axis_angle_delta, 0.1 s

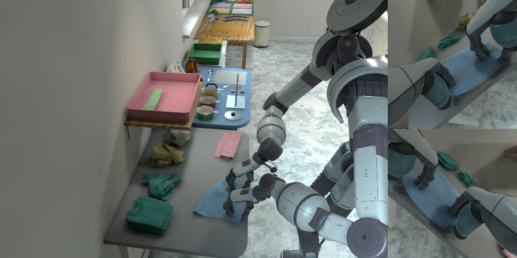R 428 91 764, 7 -1 -100, 98 18 7, 32, tips 21 32 153, 30 84 154, 6 85 154. L 426 254 762, 5 1 -100, -99 16 -5, 32, tips 21 -32 153, 30 -84 155, 5 -85 154. Base. Camera 456 1285 1892, 13 -82 -56, -99 -15 -1

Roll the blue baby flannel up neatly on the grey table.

right position: 0.0 0.0 -0.1; gripper: 2.9; thumb: 0.0 0.3 0.0; index: 0.0 -0.2 0.0; middle: 0.0 -0.3 0.0
left position: 0.0 0.1 -0.3; rotation: 0.22 -0.94 0.26 0.2; gripper: 2.7; thumb: 0.0 -0.3 0.0; index: 0.0 0.4 0.0; middle: 0.0 0.4 0.0
base: 0.0 0.0 0.0
